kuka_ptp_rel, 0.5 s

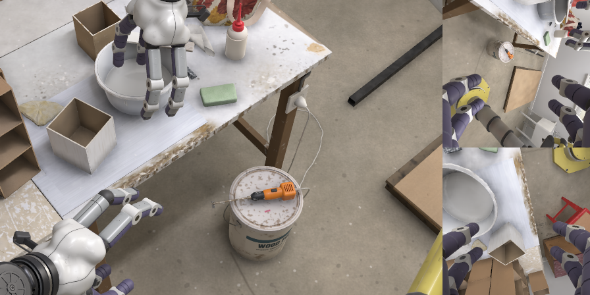R joints 105 22 -101 72 -65 75 78, 846 -80 997, 4 30 -95, -86 50 12, 155, tips 29 -91 234, 29 90 234, -29 90 234, -29 -90 234. L joints 76 61 -71 106 -55 69 -49, 632 243 984, -7 -75 -66, 8 -66 75, 148, tips 29 87 235, 29 -87 235, -29 -86 235, -29 86 235. Torso joints 576. Camera 245 598 2086, 27 -49 -83, -82 -57 6

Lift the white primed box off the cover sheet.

R: PTP_REL {A1 -6.81, A2 -7.84, A3 5.51, A4 -19.14, A5 2.32, A6 3.15, A7 -30.95}
R: GRIP(155.2)
L: PTP_REL {A1 -11.24, A2 0.98, A3 4.66, A4 -3.93, A5 15.42, A6 -5.03, A7 -16.26}
L: GRIP(150.2)
